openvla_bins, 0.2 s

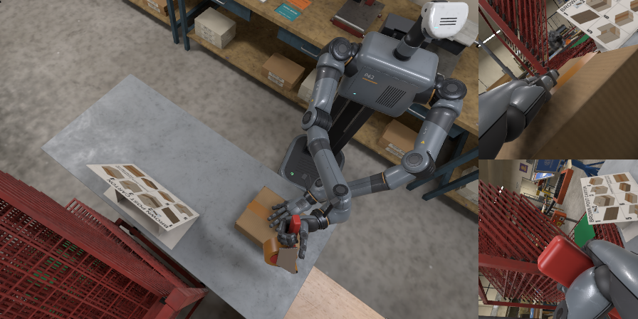R 128 252 809, -46 67 -57, -87 -21 45, 24, tips 17 -7 123, 24 34 75, 6 33 75, -12 30 72. L 196 247 1257, -38 58 72, 72 -31 62, 28, tips 58 -103 74, 33 -143 97, 6 -153 102, -21 -141 101. Base. Camera 1299, 7 -42 -91

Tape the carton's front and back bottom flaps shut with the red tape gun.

136 142 120 119 119 111 65 128 128 128 128 128 128 128 128 128 128 128 128 116 120 131 127 127 123 73 128 128 128 128 128 128 128 128 128 128 128 128 128 128 128
